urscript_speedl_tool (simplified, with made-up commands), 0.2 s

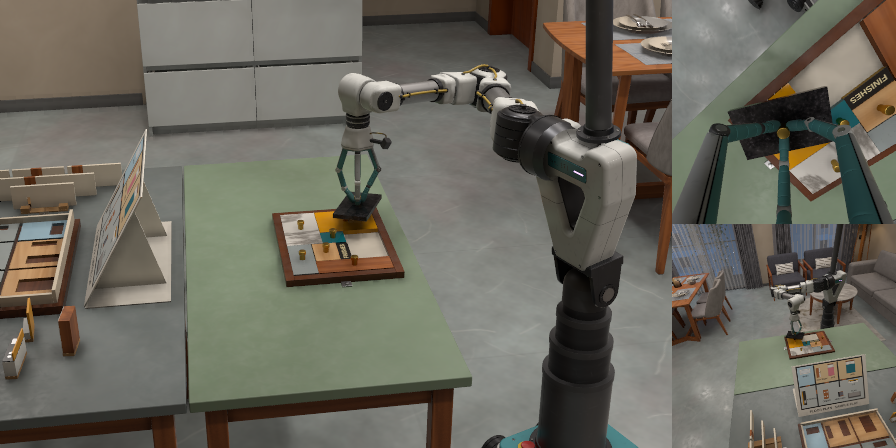R 47 1046 2288, 0 100 0, -88 0 -48, 10, tips 0 -12 198, 9 5 198, -9 6 199. Base. Camera 1121, 0 44 90, 100 1 0

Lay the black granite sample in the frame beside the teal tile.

speedl(in_tool([0.157, 0.069, 0.001, 0.01, -0.03, -0.75]), a=5)
rq_move(255)
set_thumb([0.000, 0.000, 0.000])
set_index([0.000, 0.000, 0.000])
set_middle([0.000, 0.000, 0.000])
set_base([0.000, 0.000, 0.00])
